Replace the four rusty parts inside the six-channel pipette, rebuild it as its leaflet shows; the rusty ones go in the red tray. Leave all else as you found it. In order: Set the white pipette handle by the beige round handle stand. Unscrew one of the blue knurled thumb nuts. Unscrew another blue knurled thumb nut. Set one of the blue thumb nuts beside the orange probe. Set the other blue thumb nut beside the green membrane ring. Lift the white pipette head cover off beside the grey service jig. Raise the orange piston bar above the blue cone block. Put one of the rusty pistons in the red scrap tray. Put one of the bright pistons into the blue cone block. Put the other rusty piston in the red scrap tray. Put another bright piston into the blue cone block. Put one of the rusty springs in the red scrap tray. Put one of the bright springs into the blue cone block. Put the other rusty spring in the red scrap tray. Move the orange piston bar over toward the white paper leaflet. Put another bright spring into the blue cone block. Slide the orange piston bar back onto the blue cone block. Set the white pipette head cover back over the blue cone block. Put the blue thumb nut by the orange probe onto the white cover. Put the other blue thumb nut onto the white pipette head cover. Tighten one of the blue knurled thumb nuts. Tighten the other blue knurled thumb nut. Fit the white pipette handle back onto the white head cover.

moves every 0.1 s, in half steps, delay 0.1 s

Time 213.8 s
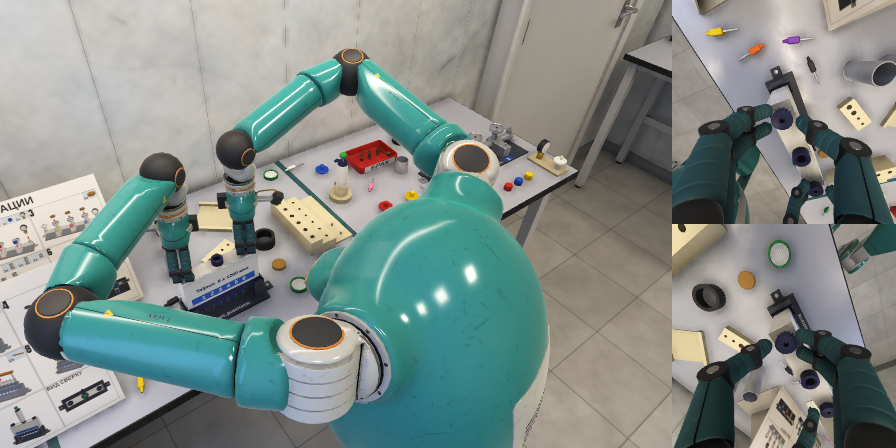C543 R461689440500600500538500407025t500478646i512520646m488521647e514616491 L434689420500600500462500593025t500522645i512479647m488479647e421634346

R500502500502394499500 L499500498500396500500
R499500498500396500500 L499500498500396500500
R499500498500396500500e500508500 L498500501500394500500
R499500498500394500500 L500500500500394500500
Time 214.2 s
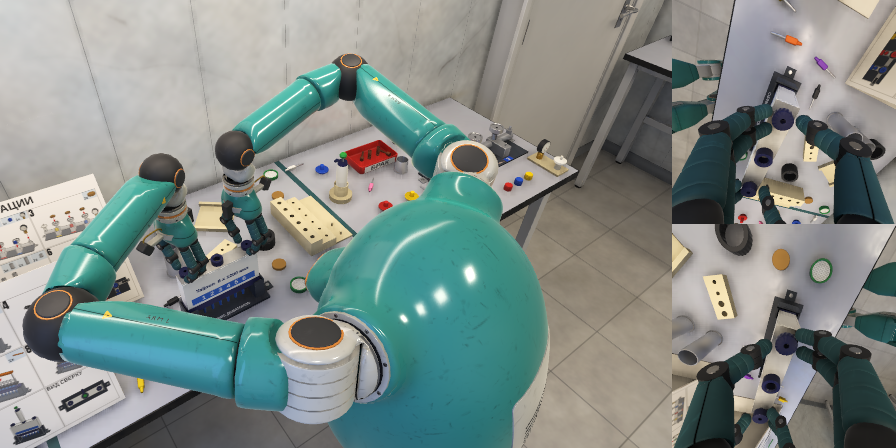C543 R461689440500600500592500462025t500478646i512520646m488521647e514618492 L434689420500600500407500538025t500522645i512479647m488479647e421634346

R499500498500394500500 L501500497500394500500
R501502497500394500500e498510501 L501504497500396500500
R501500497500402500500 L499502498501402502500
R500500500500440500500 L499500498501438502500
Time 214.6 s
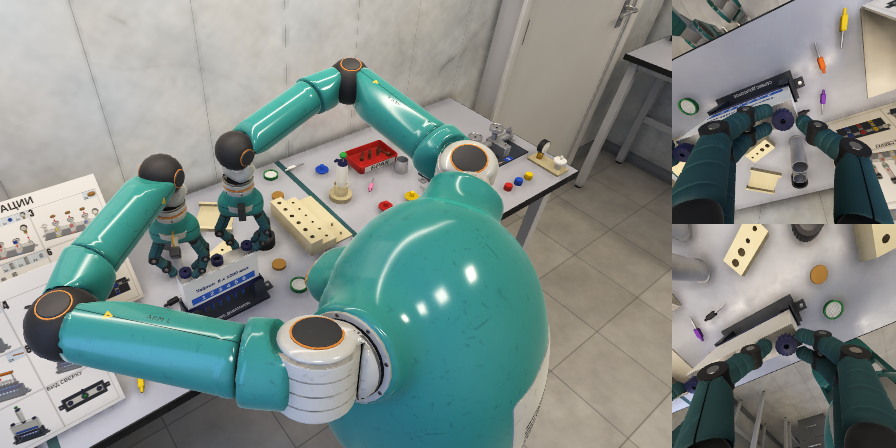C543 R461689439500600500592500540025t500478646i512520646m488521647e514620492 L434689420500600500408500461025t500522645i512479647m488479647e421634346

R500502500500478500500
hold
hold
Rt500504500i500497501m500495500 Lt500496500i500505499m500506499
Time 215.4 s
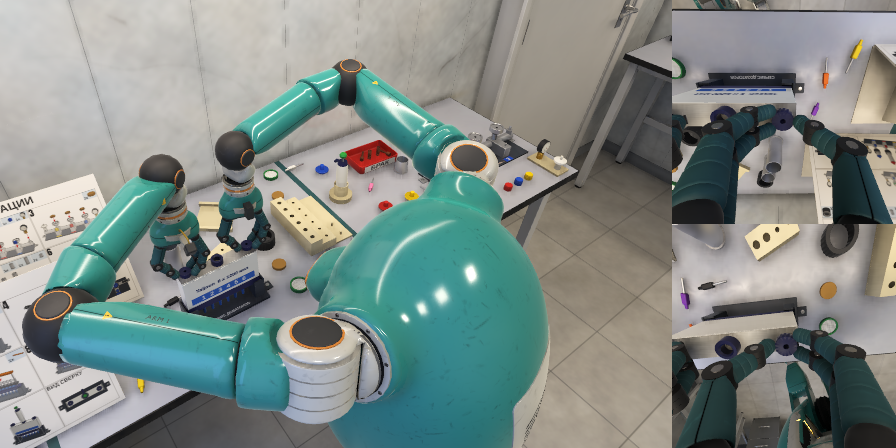C543 R461689439500600500584500554018t500482646i512517647m488518648e514620492 L434689420500600500416500446017t500518646i512483647m488484647e421634346

R500500500500524500500t500506498i500495498m500493498 L500500500500524500500t500492497i500506498m500505498
R500500500500556500500t500511495i500492496m500488496e499490498 L501500502500556500500t500489496i500509497m500508497
R498500501500590500500t500511496i500494497m500489497 L501500502500590500500t500490496
R498500501500604500500t500511495i500493497m500489496 L501500502500604500500t500490496
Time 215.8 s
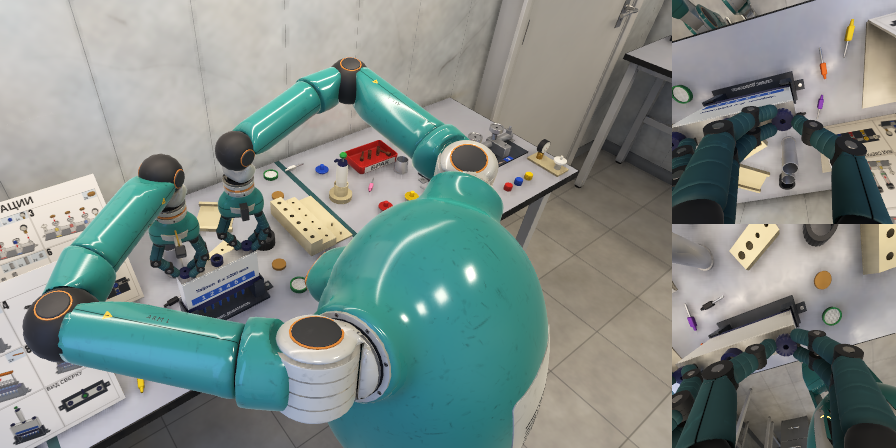C543 R461689439500600500599500516015t500484645i512515646m488517647e513619492 L434689420500600500401500484014t500517645i512485646m488486646e421635346

R498498501500606500500t500512495i500492497m500487495e501488497 L499500503500606500500
R499498503500606500500t500513495i500490497m500486495 L501500502499606498500t500489496
R500498500500606500500t500515494i500489496m500485494 L501500502499606498500i500508498m500508498
R500500500498608501500e502486499 L502500504500608500500t500488495i500508497m500509497
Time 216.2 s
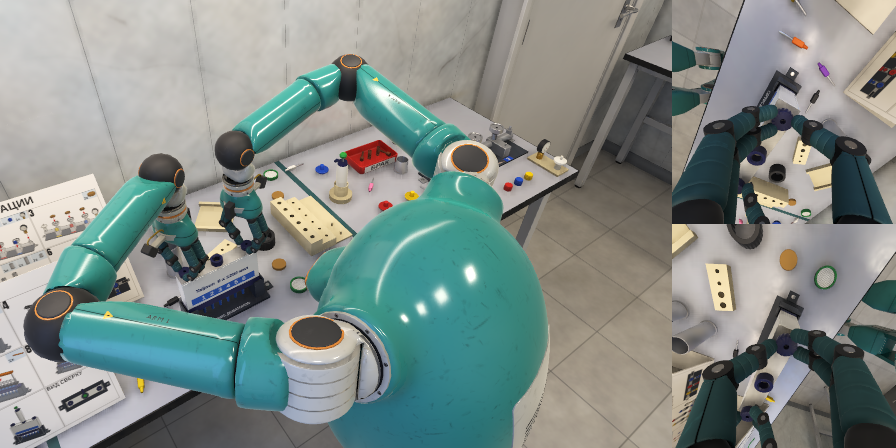C543 R461689440501600500580500440014t500484645i512515646m488517647e514617491 L434689420500600500420500560014t500517645i512485646m488486646e421635346

R500500500499608503500 L504500503500608500500t500487495i500509497
R500498500500608500500 L503500501499606498500t500486494i500511496m500511496
R500498500500606500500e502486495 L503500501499606498500
R500498500500606500500 L503500501500608500500t500486494
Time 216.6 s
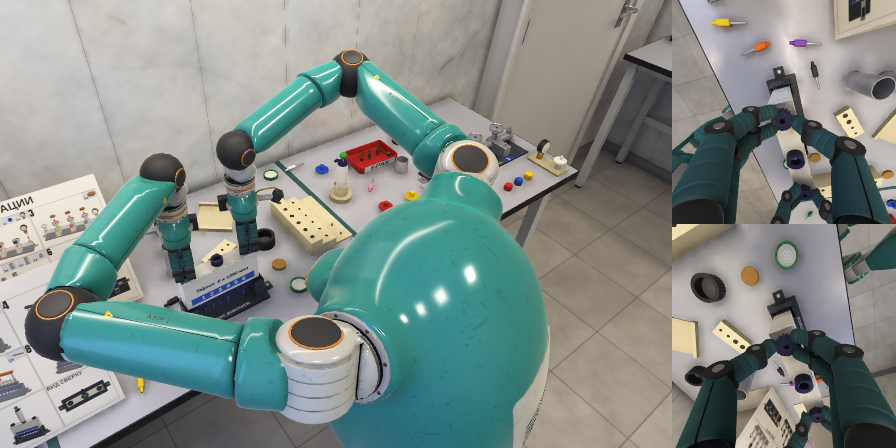C543 R462689440500600500502500400014t500484645i512515646m488517647e514614491 L434689420500600500498500600013t500516645i512485646m488486646e421635347

R500498500500606500500e502482495 L504500500500608500500m500511495
R502502499500608500500 L504500500499606498500
R499498498501608502500 L503500501499606498500
R499498498498606501500e499484494 L502500499499606498500
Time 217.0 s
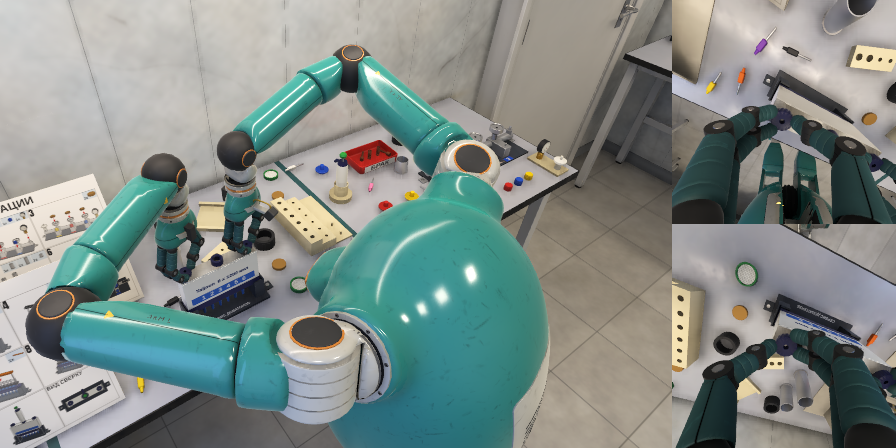C543 R462690440500600500429500430014t500484645i512514646m488516647e514611490 L434689420500600500571501570013t500516645i512485646m488485646e421635347

R499498498498606501500 L504500498499608498500
R499498498500608500500 L504498498499608498500
R499498498500608500500e500482491 L502500499499606498500
R499498498498606501500 L502500499501606497500
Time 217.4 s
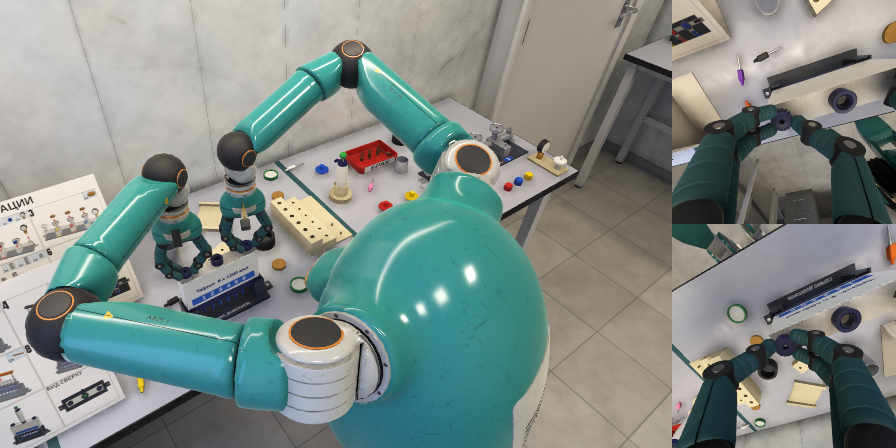C543 R462690439500600500400500493014t500484645i512514646m488517647e514608488 L435689420500600499600500507013t500516645i512485646m488485646e421635347

R499498498500598500500 L501500497502600499500
R499500498500562500500t500511496i500495498m500489497e498486492 L502500499500562500500
Rt500512495i500493497m500488496 L500498500500522500500
Rt500514494i500492497m500487495
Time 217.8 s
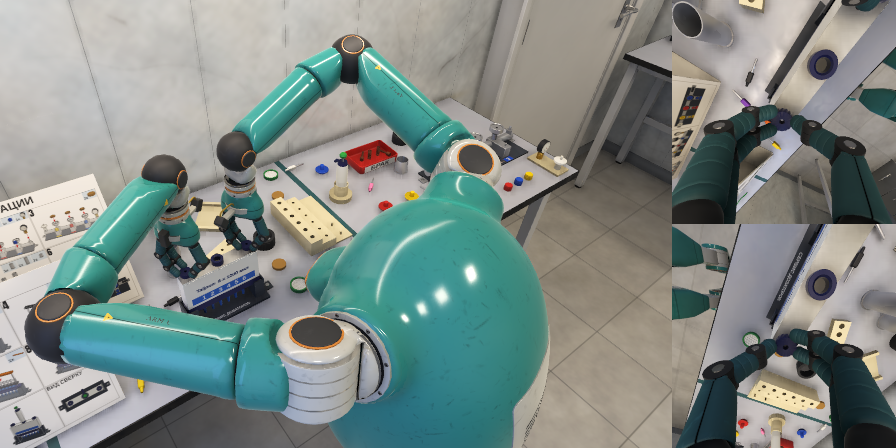C543 R462690439500600500408500540015t500484645i512514646m488517647e514605487 L435689420500600500592500460013t500516645i512485646m488485646e421635346

R500498500500500500500t500516493i500491496m500485494
hold
Rt500512495i500493497m500489496 Lt500490496i500509497m500509497
Rt500504499i500498499m500496499 Lt500497499i500503499m500503499
R500500500500496500500t500499500i500501500m500501500 L500500500500496500500t500501500i500499500m500499500
R500500500500484500500t500498500i500502500m500502500 L500500500500484500500t500502500i500498500m500498500
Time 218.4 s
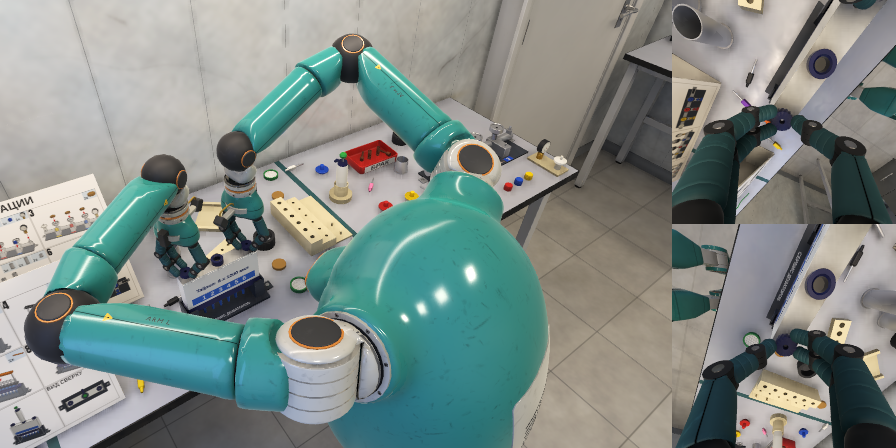C543 R462689439500600500408500539017t500483646i512515646m488518647e514605487 L435689420500600500592500461016t500517645i512484646m488484646e421635346

R500500500500466500500t500497500i500503500m500503500 L501500502500466500500t500503500i500497500m500497500
R501500502500434500500t500497500i500503500m500503500 L501500502500436500500i500497500m500497500e499492503
R500500504500408500500i500503500 L498500501500408500500
R499500503500398500500e502514508 L498500501500398500500
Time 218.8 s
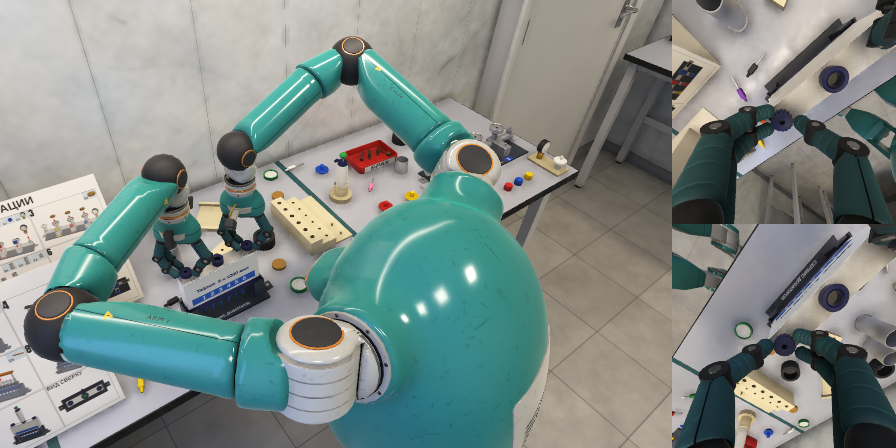C543 R462689439500600500400500494023t500479646i512518646m488521647e514608489 L435689420500600500600500506022t500520645i512481646m488481647e421634346

R499500503500396500500i500502500 L498500501499394503500i500499500
R501500502500396500500 L500500500499394503500t500501500i500499500m500499500
R500502500500396500500e498514505 L501502502500396500500t500502500i500499500
R498500501503394501500t500499500 L499500503502396499500i500499500m500499500
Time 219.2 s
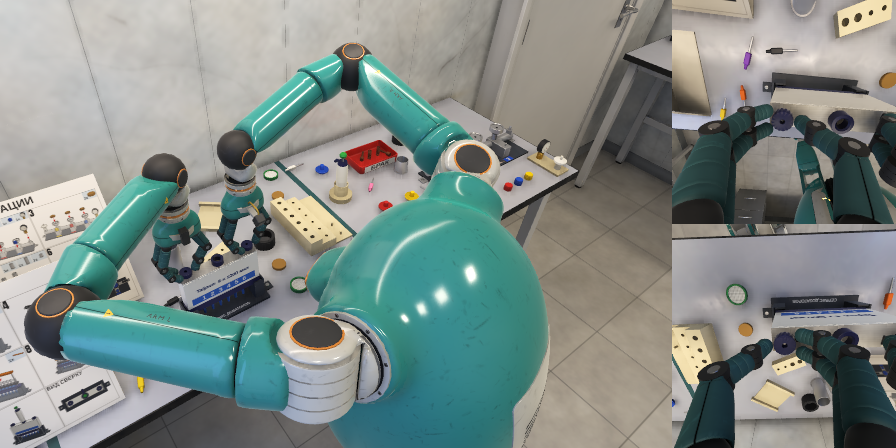C543 R462689440500600500434500425025t500479646i512520646m488521647e514611490 L435689420500600500565500576023t500521645i512480646m488480647e421634347

R498500501503394501500 L498500501501394502500
R498500501500394500500e499512503 L497498499501394502500
R498500501500396500500 L498500501501396502500
R497500499500396500500 L498500501500396500500
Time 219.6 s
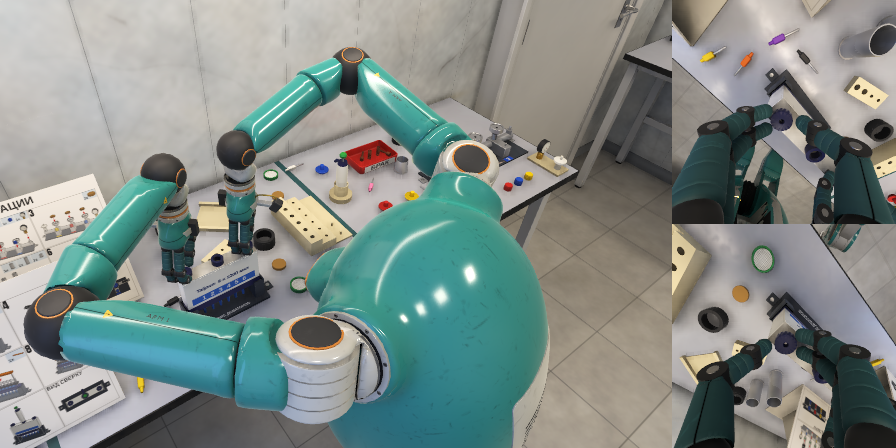C543 R461689440500600500508500400026t500478646i512520646m488521647e514614491 L434689421500600500491500600025t500522645i512479647m488480647e421634347

R499502498502394499500e498510501 L497500499500394500500
R499500498502394499500 L497500499500394500500
R499500498500394500500 L499500498501396502500
R499502498500394500500e499512503 L501502497501394502500
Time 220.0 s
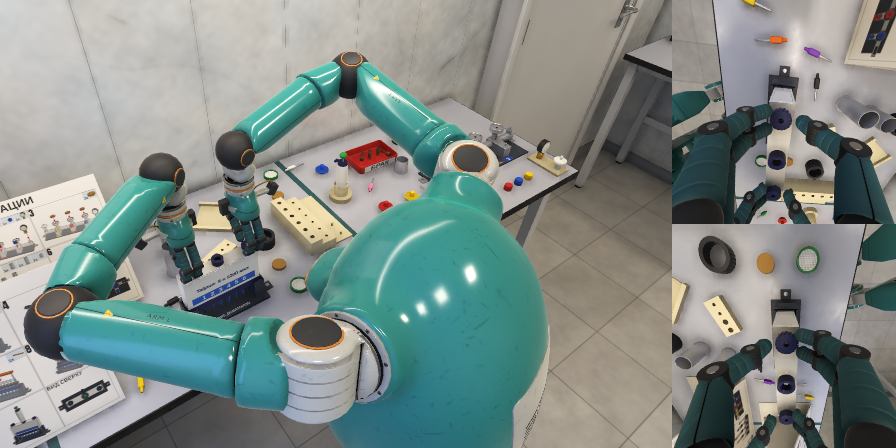C543 R461690439500600500577500437026t500478646i512520646m488521647e514617492 L434689420500600500423500564025t500522645i512479647m488479647e421634346

R500498500500396500500 L499500498500394500500
R499498498502396499500 L499500498500394500500
R499502498500394500500e498508501 L499500498500394500500
R499500498500394500500 L501500497501396502500
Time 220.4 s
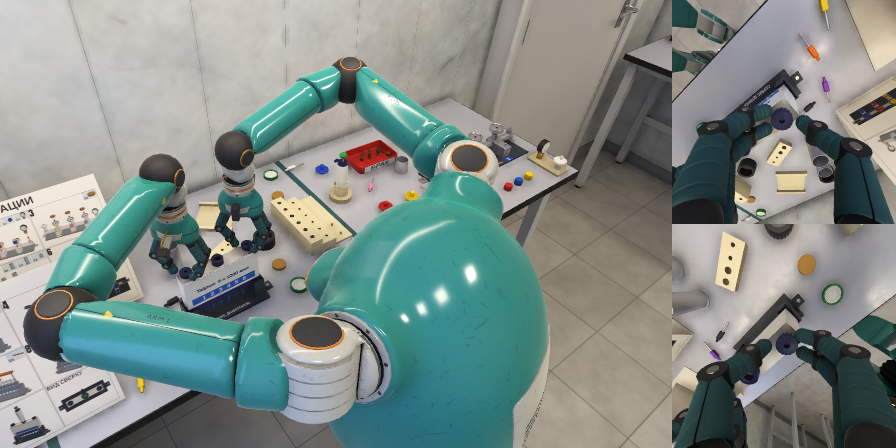C543 R461690439500600500598500521026t500478646i512520646m488521647e513619492 L434689420500600500402500479025t500522645i512479647m488479647e421634346

R502500499500402500500 L501500497501402502500
R502500499500438500500 L500500500500438500500
hold
hold
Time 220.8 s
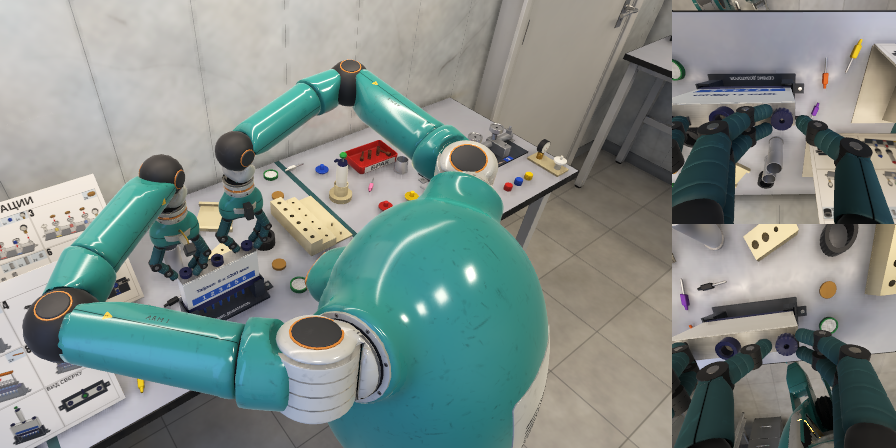C543 R461689439500600500583500555026t500478646i512520646m488521647e513621492 L434689420500600500417500445025t500522645i512479647m488479647e421634346

hold
Rt500506500i500496501m500494500 Lt500496500i500505500m500505500
hold
Rt500506500i500495500m500494499 Lt500496500i500505500m500505500
R500500500500504500500i500494499m500498499 L500500500500504500500t500496501i500499500m500505500
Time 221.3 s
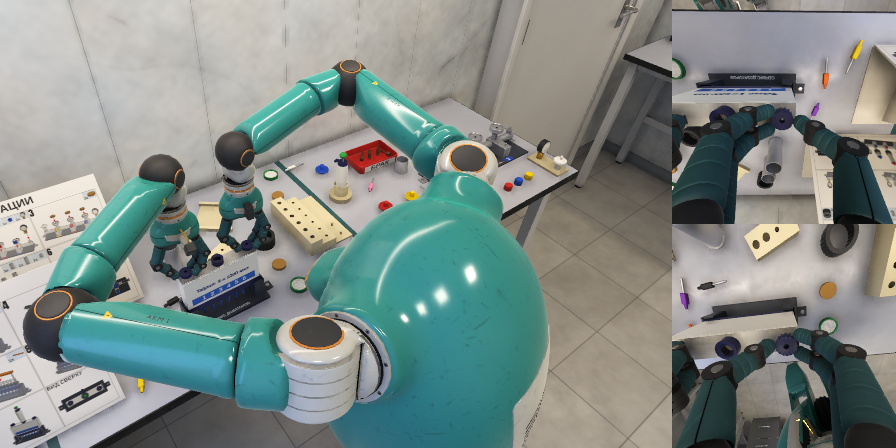C543 R461689439500600500583500555018t500482646i512518647m488518648e513621492 L434689420500600500417500445018t500519645i512482647m488484647e421634346

R500500500500512500500t500506498i500495498m500494498 L500500500500512500500t500501500i500499500m500505500
R498500501500524500500t500512494i500491496m500489496 L500500500500524500500t500498499i500504499m500502499
R498500501500556500500e498488496 L500500500500556500500t500493497i500508498m500505498
R498498501500590500500t500511495i500492497 L498500501500588500500
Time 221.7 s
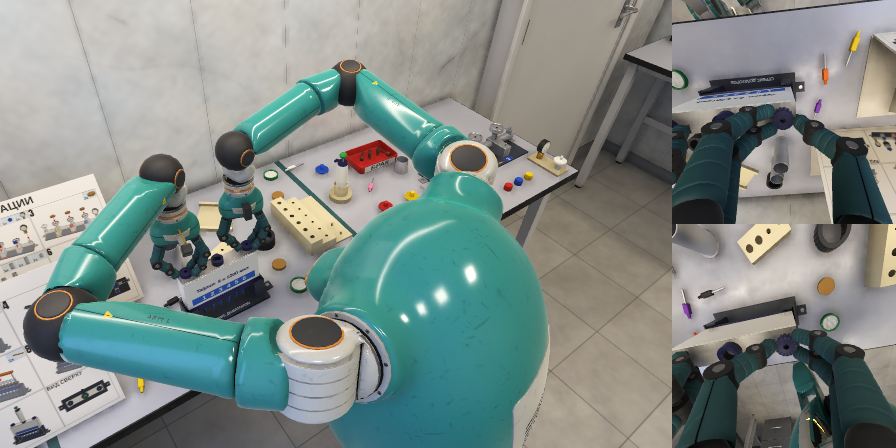C543 R461690439500600500597500525015t500484645i512516646m488517647e513620492 L434689420500600500403500475015t500517645i512483647m488486646e421635346

R500498500500604500500 L498500501499604498500t500491497i500507498m500505498
R501498502500606500500e501488497 L501500502499606498500t500490496i500508497m500506497
R501498502500606500500 L501500502500606500500t500490496i500509497m500507497
R501498502500608500500 L501500502500608500500t500489496i500510497m500508497
